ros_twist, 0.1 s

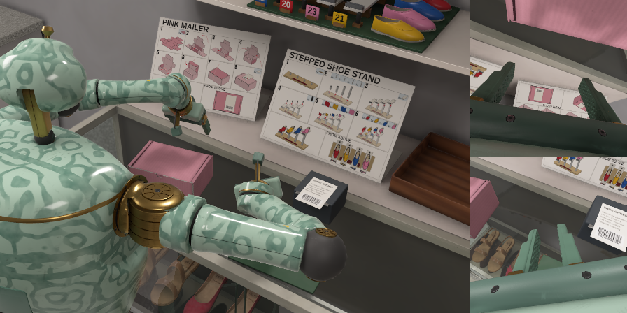R 461 -292 157, 82 26 -50, 43 -87 25, 26. L 614 -5 161, 50 4 -87, -7 100 0, 90. Base. Camera -617 -700 1105, 73 33 -60, 42 -91 2

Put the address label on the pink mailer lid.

right_twist: {linear: {x: 0.033, y: -0.150, z: 0.012}, angular: {x: -1.64, y: -0.36, z: -0.11}}
right_gripper: {position: 0.026}
left_twist: {linear: {x: 0.000, y: 0.000, z: 0.000}, angular: {x: 0.00, y: 0.00, z: 0.00}}
left_gripper: {position: 0.090}
cmd_vel: {linear: {x: 0.000, y: 0.000}, angular: {z: 0.00}}
